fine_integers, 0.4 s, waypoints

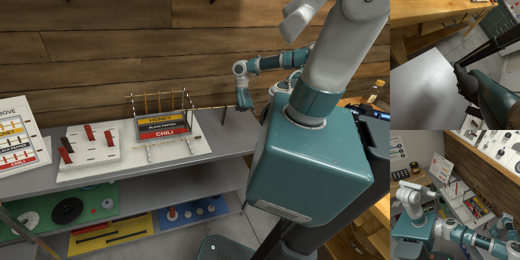R 204 -515 140, 23 -12 -97, -74 62 -25, 0, tips 54 100 78, 23 47 56, 5 45 53, -12 42 47, -29 43 47. Base. Camera 146 370 760, 23 -71 -67, -93 -37 7
20398,-51523,13956,-12653,26855,-3038,0,5439,10038,7802,2252,4658,5618,499,4461,5314,-1214,4199,4710,-2899,4308,4691,0,0,0

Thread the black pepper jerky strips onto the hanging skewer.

15670,-54588,13955,-12176,27101,-3083,0,5470,9981,7790,2270,4849,5501,494,4689,5262,-1307,4337,4672,-2941,4423,4697,6,2,-1
